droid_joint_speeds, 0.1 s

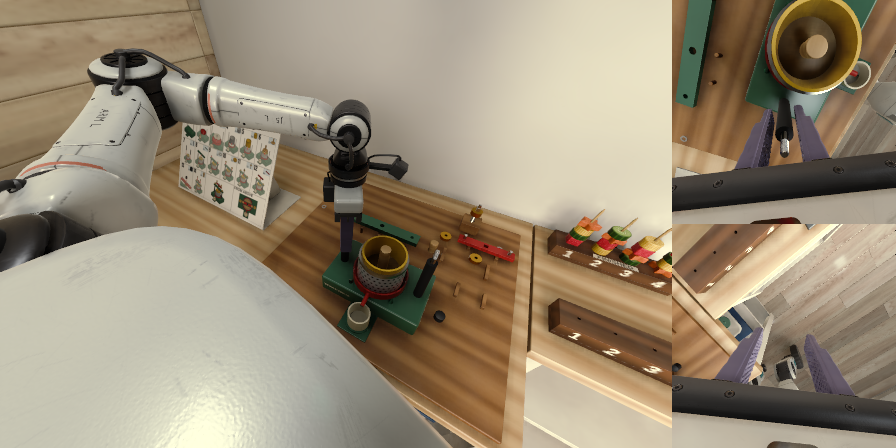R joints 122 46 -124 94 -69 79 69, 490 -279 205, 0 0 -100, -50 -87 0, 60. L joints 107 67 -111 117 -87 81 4, 396 306 132, 0 0 -100, -71 -70 0, 30. Torso joints 376. Base. Head 46 45. Camera 127 59 548, 49 51 -71, 72 -69 0

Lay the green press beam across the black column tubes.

[0.00, 0.00, 0.00, 0.00, 0.00, 0.00, 0.00, 0.53, 0.11, 0.01, 0.10, 0.00, 0.12, 0.16, -0.10, 0.77, 0.000, 0.000, 0.000, 0.00, 0.00, 0.00]
